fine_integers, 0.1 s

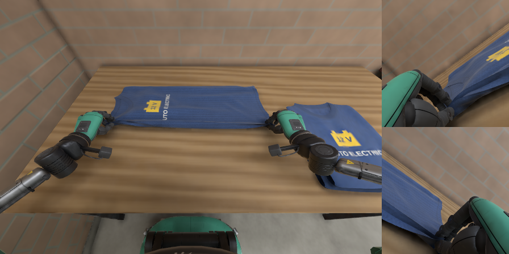R 500 -307 27, 57 1 -82, 82 -1 57, 0, tips 16 36 124, 22 50 125, 6 49 126, -12 47 122, -27 49 110. L 495 309 28, 58 0 -82, -82 -1 -58, 0, tips 18 -45 121, 21 -60 126, 5 -57 126, -13 -50 122, -28 -51 109. Base. Head 0 42. Camera 164 0 448, 60 0 -80, 0 -100 0
49961,-30745,2690,18896,18746,5950,0,1556,3627,12442,2177,4967,12548,582,4886,12581,-1223,4732,12204,-2718,4881,10952,49487,30947,2804,-18812,18647,-5986,0,1806,-4511,12112,2094,-5954,12637,511,-5699,12610,-1252,-4974,12167,-2798,-5105,10897,0,0,0,-12,7335

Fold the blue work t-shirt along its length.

49801,-30746,2789,19008,18856,5803,0,1956,6877,10842,1882,3220,11696,483,4170,12082,-1273,5180,12254,-2813,5229,11002,49371,30935,2899,-19006,18788,-5892,0,1906,-6661,10962,1994,-4004,11787,458,-4837,12125,-1301,-5361,12213,-2896,-5503,10997,-5,17,-1,-12,7335
